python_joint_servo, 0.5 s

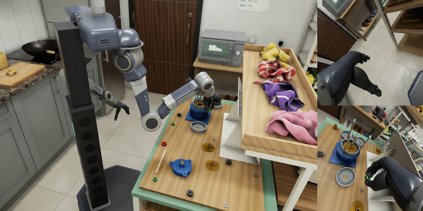R joints 47 23 -30 100 32 -88 -29, 488 -290 983, -1 -1 -100, 93 36 -1, 11, tips 15 33 125, 24 59 125, 7 60 126, -9 41 60, -21 40 54. L joints 2 -39 12 80 36 -5 -27, 191 288 669, 0 0 -100, -96 -29 0, 96, tips 15 12 123, 21 -106 124, 4 -106 125, -13 -107 122, -28 -104 102. Torso joints 686. Base. Camera -243 -1087 1655, 40 75 -53, 89 -46 2
right.servo_j([0.818, 0.406, -0.517, 1.751, 0.557, -1.542, -0.504])
right.gripper.move(0.011)
right.move_thumb(0.015, 0.033, 0.125)
right.move_index(0.024, 0.059, 0.125)
right.move_middle(0.007, 0.060, 0.126)
right.move_ring(-0.009, 0.041, 0.060)
right.move_little(-0.021, 0.040, 0.054)
left.servo_j([0.037, -0.687, 0.216, 1.393, 0.632, -0.092, -0.472])
left.gripper.move(0.096)
left.move_thumb(0.015, 0.012, 0.123)
left.move_index(0.021, -0.106, 0.124)
left.move_middle(0.004, -0.106, 0.125)
left.move_ring(-0.013, -0.107, 0.122)
left.move_little(-0.028, -0.104, 0.102)
torso.move(0.686)
base.move(0.000, 0.000, 0.000)

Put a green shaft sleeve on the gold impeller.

right.servo_j([0.491, 0.615, -0.601, 1.821, 0.258, -1.676, 0.222])
right.gripper.move(0.000)
right.move_thumb(0.016, 0.041, 0.123)
right.move_index(0.023, 0.055, 0.124)
right.move_middle(0.006, 0.058, 0.125)
right.move_ring(-0.010, 0.041, 0.059)
left.servo_j([0.037, -0.688, 0.217, 1.395, 0.632, -0.093, -0.472])
